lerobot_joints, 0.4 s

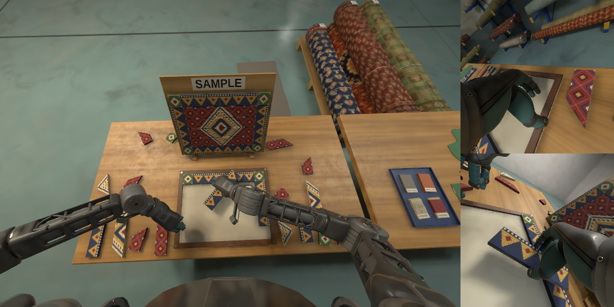R joints 20 33 -71 122 11 -58 29, 319 36 860, 6 6 -100, 63 77 8, 45, tips 15 17 124, 24 76 125, 6 76 125, -10 42 56. L joints 22 79 -68 132 87 -58 -87, 190 238 861, 2 3 -100, 61 79 4, 56, tips 15 -11 124, 24 -82 125, 6 -82 125, -10 -40 66. Torso joints 429. Base. Head 0 69. Camera 216 0 1567, 36 0 -93, 0 -100 0
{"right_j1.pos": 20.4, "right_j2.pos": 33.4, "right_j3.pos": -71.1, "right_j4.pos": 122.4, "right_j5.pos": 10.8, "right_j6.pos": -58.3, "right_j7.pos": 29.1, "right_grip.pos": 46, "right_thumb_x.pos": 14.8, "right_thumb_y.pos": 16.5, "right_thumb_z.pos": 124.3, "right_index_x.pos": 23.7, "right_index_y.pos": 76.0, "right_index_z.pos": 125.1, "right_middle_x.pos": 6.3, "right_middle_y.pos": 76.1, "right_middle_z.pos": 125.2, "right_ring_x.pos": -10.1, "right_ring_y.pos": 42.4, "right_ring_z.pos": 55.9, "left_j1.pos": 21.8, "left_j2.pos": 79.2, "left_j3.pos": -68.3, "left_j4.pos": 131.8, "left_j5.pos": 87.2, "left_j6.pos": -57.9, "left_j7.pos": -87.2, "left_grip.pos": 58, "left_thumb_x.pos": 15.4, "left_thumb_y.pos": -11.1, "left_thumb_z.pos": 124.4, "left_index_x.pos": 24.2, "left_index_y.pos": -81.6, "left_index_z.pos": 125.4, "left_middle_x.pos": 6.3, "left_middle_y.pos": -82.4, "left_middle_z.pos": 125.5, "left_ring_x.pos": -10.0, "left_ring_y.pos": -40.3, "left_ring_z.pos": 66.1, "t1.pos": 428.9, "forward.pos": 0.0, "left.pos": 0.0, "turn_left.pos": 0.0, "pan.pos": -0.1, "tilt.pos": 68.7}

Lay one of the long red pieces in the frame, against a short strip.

{"right_j1.pos": 31.2, "right_j2.pos": 20.0, "right_j3.pos": -81.9, "right_j4.pos": 111.3, "right_j5.pos": 27.9, "right_j6.pos": -52.0, "right_j7.pos": 8.4, "right_grip.pos": 31, "right_thumb_x.pos": 15.8, "right_thumb_y.pos": 32.1, "right_thumb_z.pos": 121.5, "right_index_x.pos": 23.5, "right_index_y.pos": 68.1, "right_index_z.pos": 123.6, "right_middle_x.pos": 6.5, "right_middle_y.pos": 68.2, "right_middle_z.pos": 123.3, "right_ring_x.pos": -10.0, "right_ring_y.pos": 42.4, "right_ring_z.pos": 55.8, "left_j1.pos": 12.5, "left_j2.pos": 97.2, "left_j3.pos": -74.8, "left_j4.pos": 136.4, "left_j5.pos": 95.8, "left_j6.pos": -27.9, "left_j7.pos": -86.7, "left_grip.pos": 58, "left_thumb_x.pos": 15.5, "left_thumb_y.pos": -11.1, "left_thumb_z.pos": 124.4, "left_index_x.pos": 24.2, "left_index_y.pos": -81.8, "left_index_z.pos": 125.4, "left_middle_x.pos": 6.4, "left_middle_y.pos": -81.9, "left_middle_z.pos": 125.6, "left_ring_x.pos": -10.0, "left_ring_y.pos": -40.3, "left_ring_z.pos": 66.2, "t1.pos": 429.7, "forward.pos": 0.0, "left.pos": 0.0, "turn_left.pos": 0.0, "pan.pos": -0.1, "tilt.pos": 68.7}
